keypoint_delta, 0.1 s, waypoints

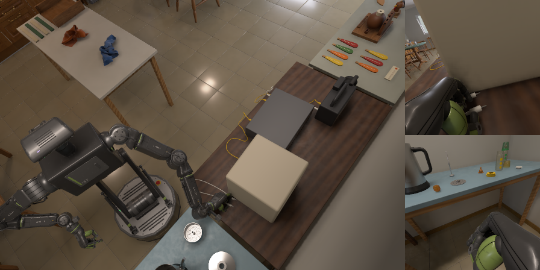R -776 1462 184, 66 75 6, 9 1 -100, 0, tips 21 44 80, 17 48 124, 6 44 75, -10 41 66, -22 39 60. L -55 1489 366, 45 89 -5, -45 18 -87, 11, tips 17 -28 106, 17 -66 108, 7 -43 74, -10 -40 66, -21 -39 60. Base. Camera 1501, -12 87 48, 99 14 0

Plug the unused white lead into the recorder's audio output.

R499500500501500501501500501t501501501i499500500m500500500r500500500l500500501 L501511499498501496502499504t499500500i500499500m500500500r500500500l500500500 B500500500
